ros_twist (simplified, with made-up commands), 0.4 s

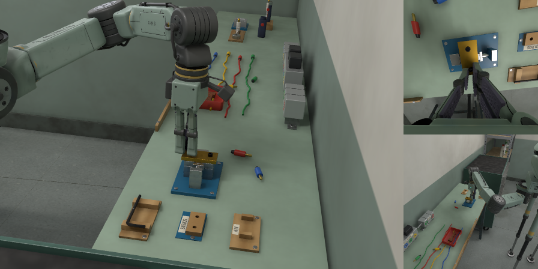R 642 9 74, 0 0 -100, -22 -98 0, 8. Base. Camera 691 -896 543, -2 90 -44, 100 5 6

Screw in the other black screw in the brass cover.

twist: {linear: {x: 0.000, y: 0.001, z: 0.000}, angular: {x: 0.00, y: 0.00, z: -0.01}}
gripper: {position: 0.015}
cmd_vel: {linear: {x: 0.000, y: 0.000}, angular: {z: 0.000}}
